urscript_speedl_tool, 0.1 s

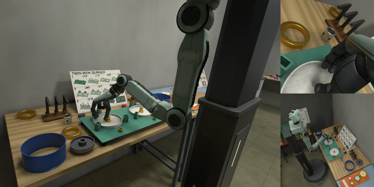R -189 432 851, 0 100 -1, -97 0 23, 37, tips 24 27 149, 30 83 150, 8 84 150, -13 49 80. Base. Camera 503, 3 30 95, 99 -10 0

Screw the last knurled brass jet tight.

speedl(in_tool([-0.062, 0.013, -0.003, 0.01, 0.01, -0.14]), a=5)
rq_move(188)
set_thumb([0.000, 0.000, 0.000])
set_index([0.000, 0.000, 0.000])
set_middle([0.000, 0.000, 0.000])
set_ring([0.000, 0.000, 0.000])
set_base([0.000, 0.000, 0.00])
